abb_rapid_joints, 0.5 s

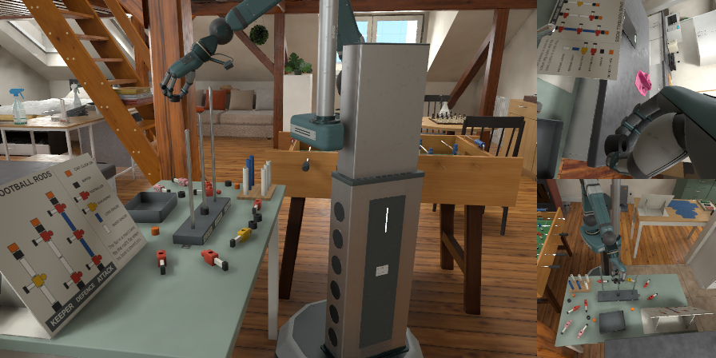R joints -79 13 111 9 -44, 180 563 405, 46 20 -87, -39 92 0, 20, tips 16 29 124, 22 64 126, 4 63 125. Torso joints 696. Base. Camera -1086 756 504, 89 -35 -28, -37 -93 0
MoveAbsJ [-79.3,13.5,110.8,9.2,-43.7], vmax, fine, tool0;
g_MoveTo 20.0;
Set_thumb [15.5,28.9,124.4];
Set_index [21.6,64.4,125.7];
Set_middle [3.6,63.2,124.9];
Set_torso [696.3];
Set_base [0.0,0.0,0.0];

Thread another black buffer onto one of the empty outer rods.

MoveAbsJ [-79.1,13.5,110.8,9.2,-43.8], vmax, fine, tool0;
g_MoveTo 5.2;
Set_thumb [16.6,43.8,120.3];
Set_index [20.9,53.5,122.7];
Set_middle [3.9,58.4,123.1];
Set_base [-126.1,-0.2,0.2];
